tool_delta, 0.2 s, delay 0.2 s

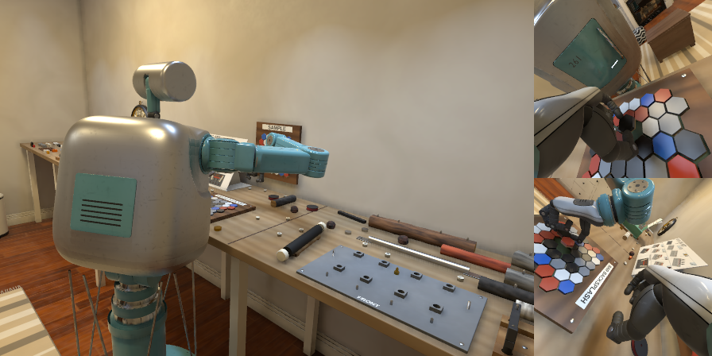R -45 331 1351, -3 100 3, -71 -4 71, 23, tips 16 21 106, 16 73 108, 6 43 74. L -271 401 1270, -1 100 -4, 23 4 97, 16, tips 17 -25 107, 17 -67 108, 7 -44 63. Base. Camera 446, 1 22 97, 100 -5 0

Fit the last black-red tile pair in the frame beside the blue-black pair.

R500500500t500500500i500500500m500500500 L498500514500499501485t501489496i502511495m500500500 B500500500
